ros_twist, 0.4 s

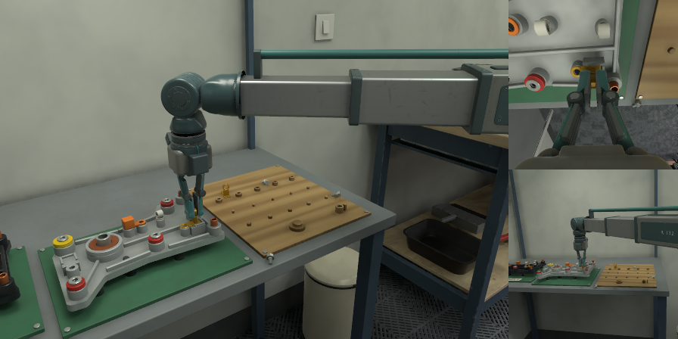R 634 -525 86, 0 -1 -100, -100 0 0, 5. Base. Camera 916 139 464, -50 -78 -38, -84 55 -1

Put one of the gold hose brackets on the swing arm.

twist: {linear: {x: 0.001, y: 0.001, z: -0.001}, angular: {x: 0.00, y: 0.00, z: 0.00}}
gripper: {position: 0.021}
cmd_vel: {linear: {x: 0.000, y: 0.000}, angular: {z: 0.000}}
